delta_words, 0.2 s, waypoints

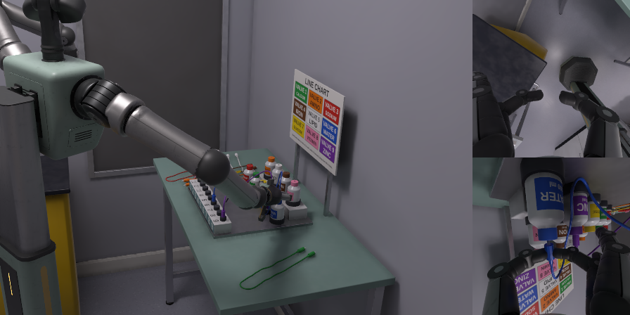R 185 869 1743, 42 35 84, -90 -1 45, 6, tips 0 -15 129, 23 77 145, 0 9 131, -23 78 145. L -649 677 2071, 0 100 0, 74 0 -67, 23, tips 0 21 129, 23 -100 131, 0 -19 131, -23 -100 131. Base. Camera 993, 1 39 92, 100 -3 0

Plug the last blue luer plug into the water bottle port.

R left 3 down 5 near 6 tipnear 3 tipleft 2 close 6t500516490i500501499m500475481r500498500 L right 0 open 1t500500500i500497497m500500500r500497497 B500500500
